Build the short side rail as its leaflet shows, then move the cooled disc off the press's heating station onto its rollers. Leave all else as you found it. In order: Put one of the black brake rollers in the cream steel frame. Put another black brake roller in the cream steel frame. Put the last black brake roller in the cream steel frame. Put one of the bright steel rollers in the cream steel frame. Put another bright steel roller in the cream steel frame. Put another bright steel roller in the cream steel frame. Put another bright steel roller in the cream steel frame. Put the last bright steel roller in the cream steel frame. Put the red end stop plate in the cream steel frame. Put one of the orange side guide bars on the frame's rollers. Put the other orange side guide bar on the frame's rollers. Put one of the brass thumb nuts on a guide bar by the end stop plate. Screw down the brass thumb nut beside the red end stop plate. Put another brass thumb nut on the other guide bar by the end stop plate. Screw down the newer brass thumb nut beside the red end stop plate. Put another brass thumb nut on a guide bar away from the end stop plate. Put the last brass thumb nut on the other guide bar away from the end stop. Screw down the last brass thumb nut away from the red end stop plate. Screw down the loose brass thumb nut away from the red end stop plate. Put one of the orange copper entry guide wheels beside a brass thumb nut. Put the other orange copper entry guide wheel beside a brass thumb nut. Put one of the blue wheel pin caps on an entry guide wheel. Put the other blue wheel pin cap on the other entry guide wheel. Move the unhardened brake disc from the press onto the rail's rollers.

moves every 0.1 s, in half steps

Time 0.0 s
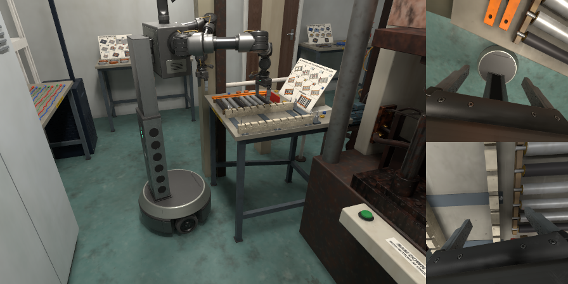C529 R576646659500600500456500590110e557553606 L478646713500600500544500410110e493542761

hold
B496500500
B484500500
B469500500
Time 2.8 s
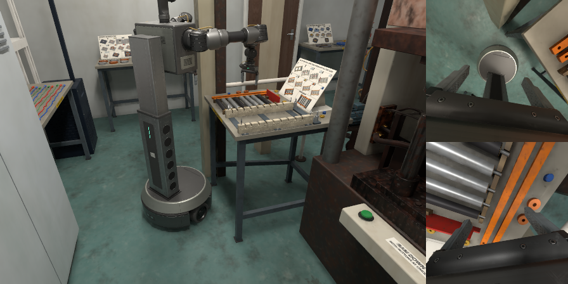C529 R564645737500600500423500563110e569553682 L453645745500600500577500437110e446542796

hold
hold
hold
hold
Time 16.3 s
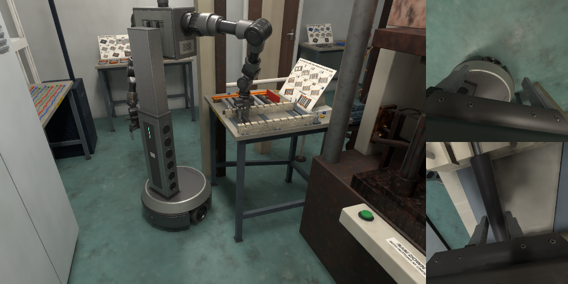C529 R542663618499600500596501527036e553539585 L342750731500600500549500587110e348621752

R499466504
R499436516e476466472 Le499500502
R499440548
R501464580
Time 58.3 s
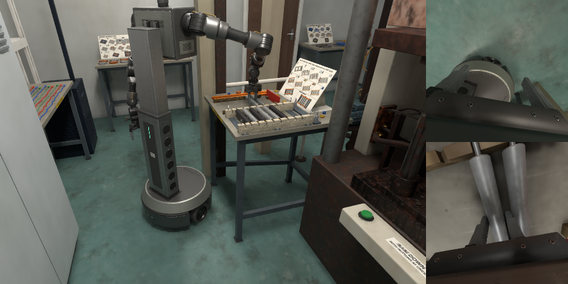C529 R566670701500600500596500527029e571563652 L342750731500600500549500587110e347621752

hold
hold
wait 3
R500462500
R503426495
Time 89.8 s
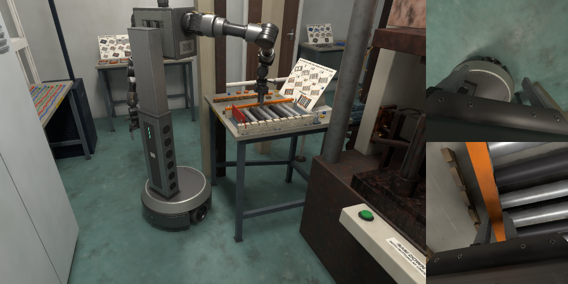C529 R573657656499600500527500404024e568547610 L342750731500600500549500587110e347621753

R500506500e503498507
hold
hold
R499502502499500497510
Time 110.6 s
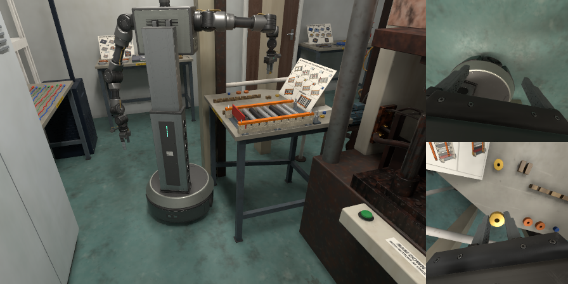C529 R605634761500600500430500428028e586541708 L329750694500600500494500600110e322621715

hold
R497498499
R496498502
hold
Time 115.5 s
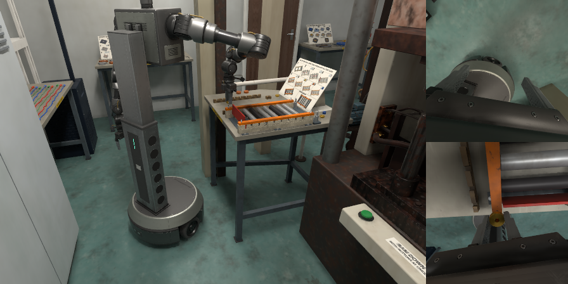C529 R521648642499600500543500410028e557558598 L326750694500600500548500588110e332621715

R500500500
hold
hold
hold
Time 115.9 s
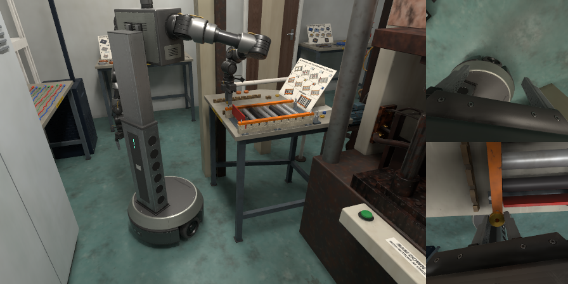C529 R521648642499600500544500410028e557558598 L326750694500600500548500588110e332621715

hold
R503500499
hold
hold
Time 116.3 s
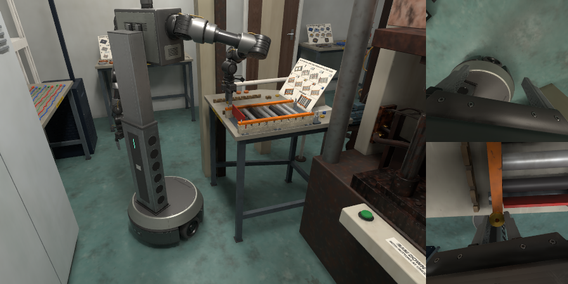C529 R521648642499600500543500410028e557558597 L326750694500600500548500588110e332621715

R500500500
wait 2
R498500499499500497500
R497504498
R497506498
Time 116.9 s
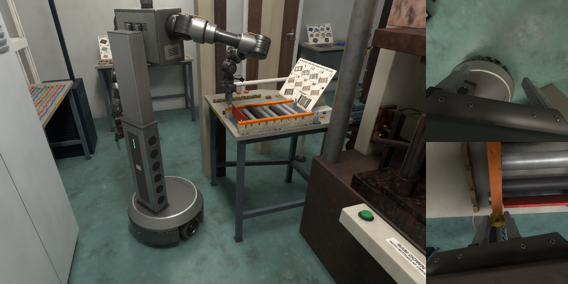C529 R521648642500600500544500410028e557559598 L326750694500600500548500588110e332621715

R498508499
R500510500
R500510500
R500510500
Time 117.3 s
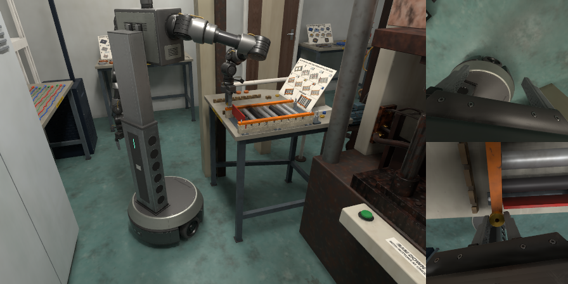C529 R521650642500600500543500410028e556560598 L326750694500600500548500588110e332621715

R500508500
R500508500
R500510500
R498508499
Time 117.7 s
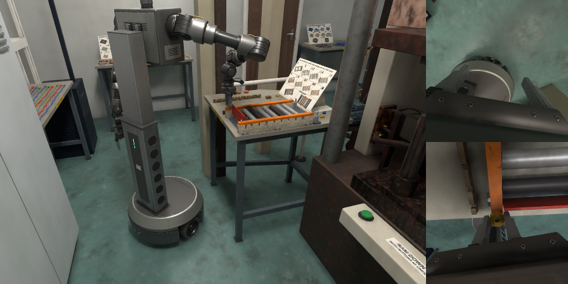C529 R521653641500600499543499410028e556561598 L326750694500600500548500588110e332621715

R499504502
hold
hold
R499502502501550498500
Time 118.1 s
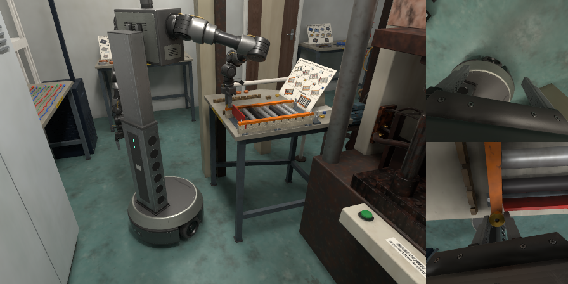C529 R521653642500600500541499409028e556561598 L326750694500600500548500588110e332621715

R499502502501598498500e502500501
R499502502502622501500
R499502502502624501500
R499502502503624499500
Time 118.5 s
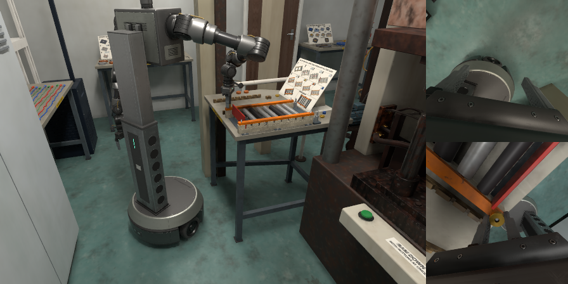C529 R521653641501600500458500409028e556561598 L326750694500600500548500588110e332621715

R499502502501622498500e502502501
R499502502501624498500
R499502502502610501510
R501504503502526501506
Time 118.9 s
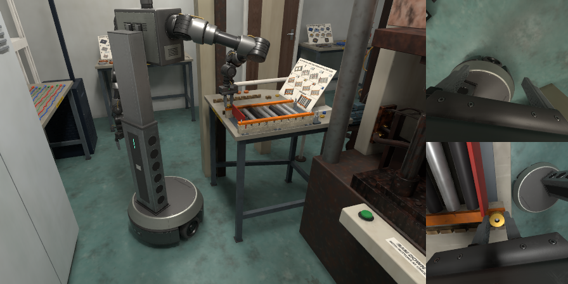C529 R521653642500600500407500464034e556562598 L326750694500600500548500588110e332621715

R501506503500438500500
R500504500500388500500e501498503
R500502500500376500500
R500500500500376500500
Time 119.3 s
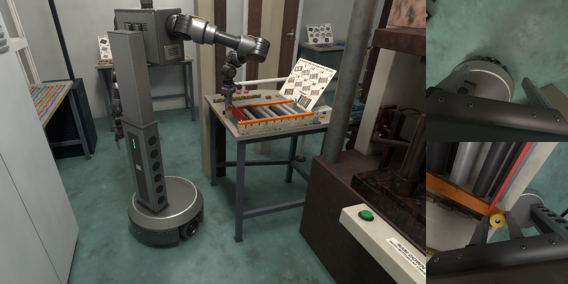C529 R521654642500600500459500409034e556562598 L326750694500600500548500588110e332621715

R500500500500374500500
R501500498500376500500e502494501
R501500498500392500488
R500498500500474500500
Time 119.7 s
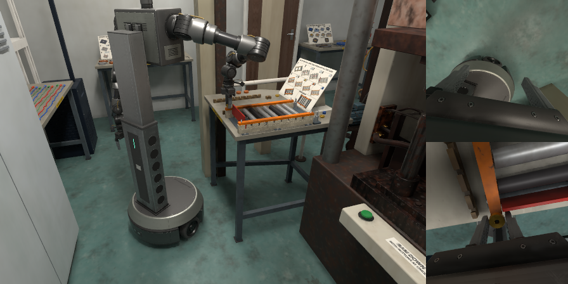C529 R521654642500600500534500406029e556561598 L326750694500600500548500588110e332621715

R499498502500564500500
R499500502501614498500
R499498502501624498500
R499498502500626500491e502498501
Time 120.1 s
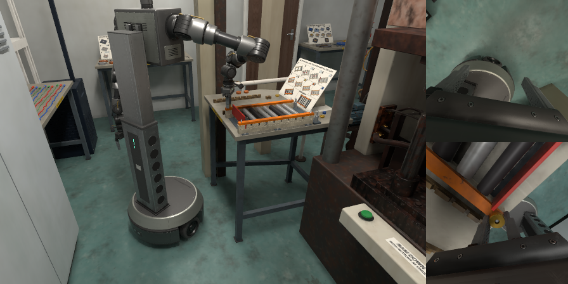C529 R521654641501600500459500409029e556562598 L326750694500600500548500588110e332621715

R499498502502624501500
R501498503503624499500
R501498503501608498510
R501498503500526500506
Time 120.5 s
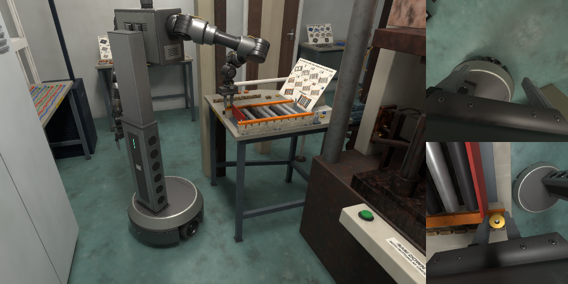C529 R521654641500600499407500464029e556562598 L326750694500600500548500588110e332621715

R501498503500436500500e502496501
R501498503500388500500
R500500500500376500500
R500500500500374500500e502496501
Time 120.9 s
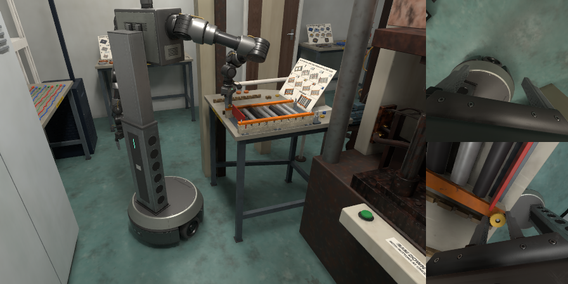C529 R521654642500600500459500409035e556562598 L326750694500600500548500588110e332621715

R501500498500376500500
R500500500500376500500
R500500500500392500488
R500500500500474500500
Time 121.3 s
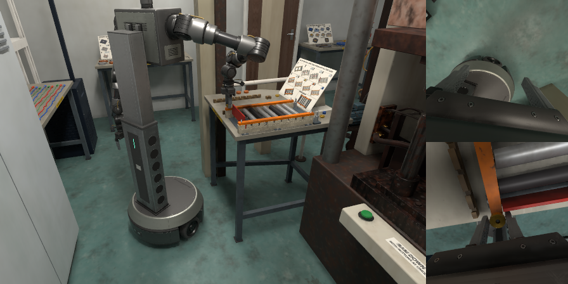C529 R521654642501600500534500406029e556562598 L326750694500600500548500588110e332621715

R500500500500566500500e502498501
R499500502500614500500
R499500502500624500500
R499500502501626498500
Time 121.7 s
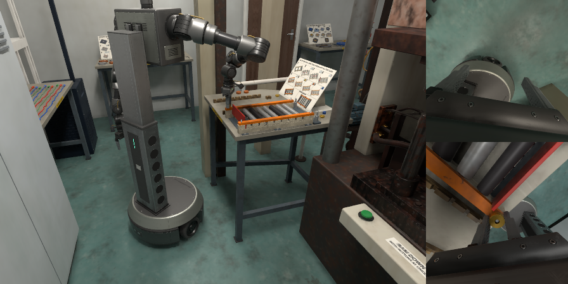C529 R521654641500600499459500409029e556562598 L326750694500600500548500588110e332621715

R499500502501624498490e502498501
R499500502503626499500
R501500503503618499500
R501500503503574499500
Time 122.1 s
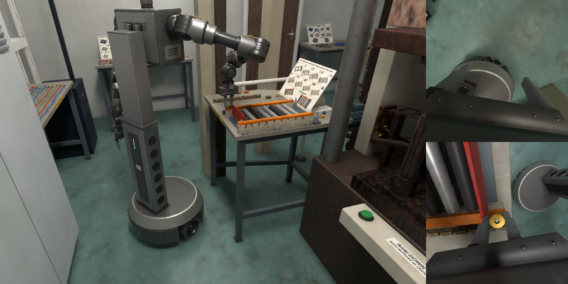C529 R521654641500600500405500469029e556562597 L326750694500600500548500588110e332621715

R501500503501530498500
hold
R501500503500500500500
hold
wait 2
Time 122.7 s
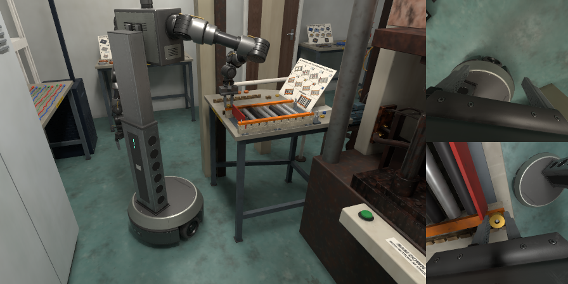C529 R521654641500600500403500475029e556562597 L326750694500600500548500588110e332621715

R501500503500450500510
R501500503500400500506
R501500503500378500500e502496504
R501500503500374500500
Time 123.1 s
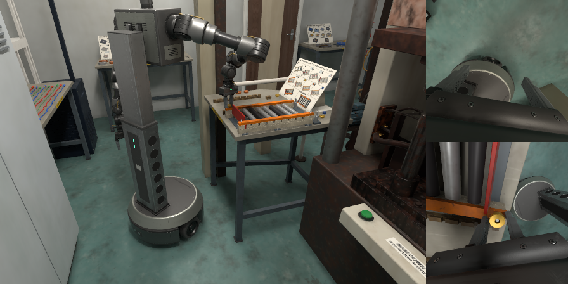C529 R521654642500600500431500428035e556562598 L326750693500600500548500588110e332621715

R500500500500374500500
R500500500500376500500
R500500500500376500500e501496503
R500500500500392500488
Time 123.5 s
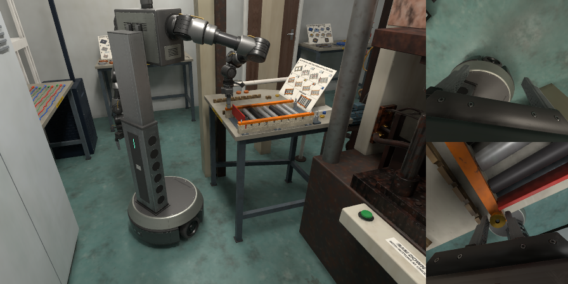C529 R521654642500600500513500401035e556561598 L326750694500600500548500588110e332621715

R500500500500476500500
R500500500500566500500
R500498500500614500500
R500498500500624500500e501498503
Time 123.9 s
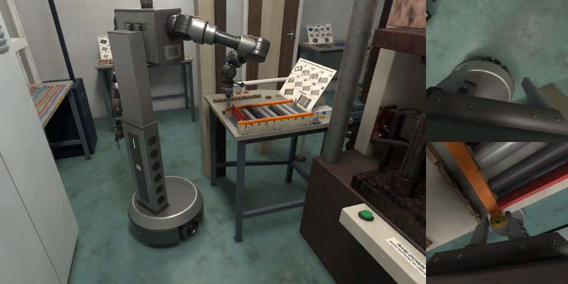C529 R521654642500600500490500400035e556562597 L326750694500600500548500588110e332621715

R500500500500624500500
R501500503501622498500
R501500503501624498500
R501500503501610498506
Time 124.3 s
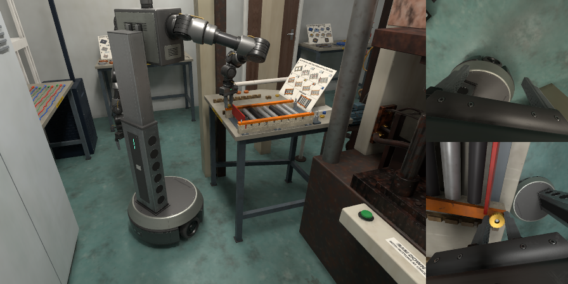C529 R521654641501600499416500445029e556562598 L326750694500600500548500588110e332621715

R501500503500524500500e503496502
R501500503500434500500
R500500500500386500500
R500500500500376500500
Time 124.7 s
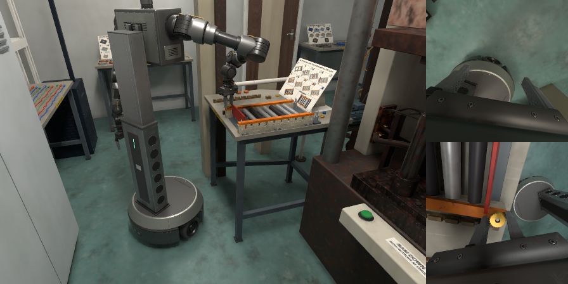C529 R521654642500600500431500428035e556562598 L326750694500600500548500588110e332621715

R500500500500376500500
R500500500500376500500e502496501
R500500500500376500500
R500500500500392500488
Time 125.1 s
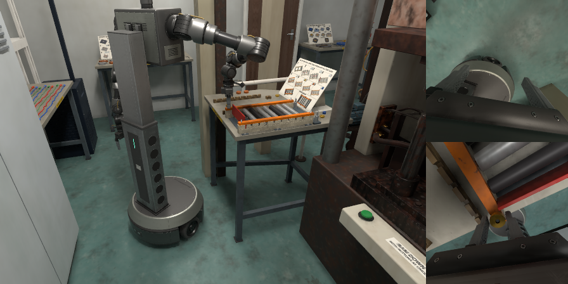C529 R521654642501600500513500401035e556561598 L326750694500600500548500588110e332621715

R500500500500474500500
R500498500500564500500
R499498502500614500500e501500503
R499498502500624500500
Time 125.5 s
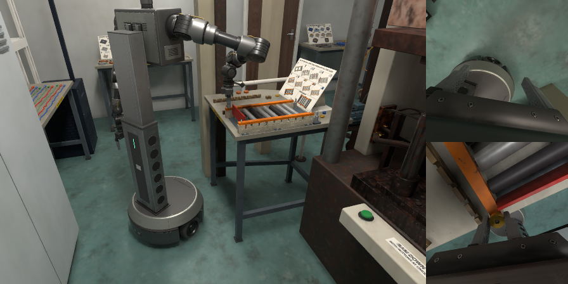C529 R521654641500600500491500400029e556562598 L326750694500600500548500588110e332621715

R499498502501624498500
R499498502501626498490e501500498
R499498502503626499500
R501498503503608499510
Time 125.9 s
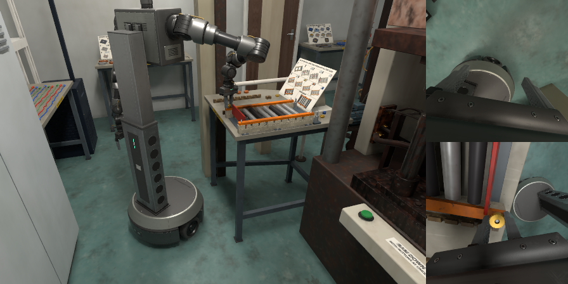C529 R521654641500600499417500444029e556562597 L326750694500600500548500588110e332621715

R501498503501526498506
R501498503500436500500e502494504
R501500503500386500500
R500500500500376500500
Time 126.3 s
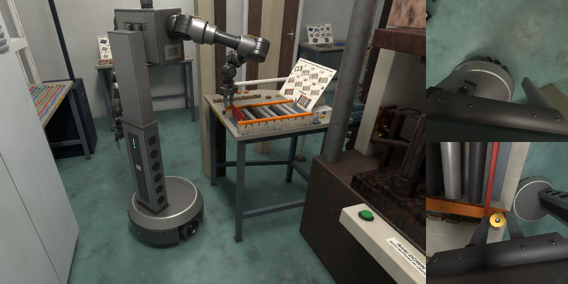C529 R521654642501600500431500428035e556562598 L326750694500600500548500588110e332621715

R498500499500376500500
R501500498500378500500
R500500500500378500500e502494504
R500500500500390500488
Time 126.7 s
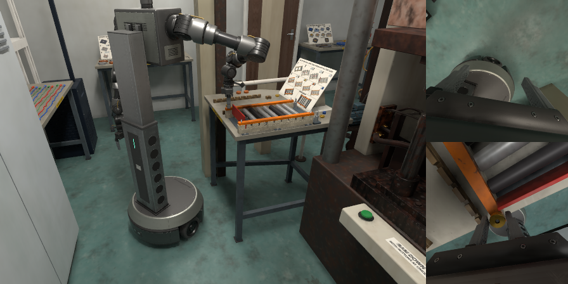C529 R521654642500600500512500401035e556561598 L326750693500600500548500588110e332621715

R499500502500472500500
R500500500500566500500
R499500502500616500500
R499500502500624500500
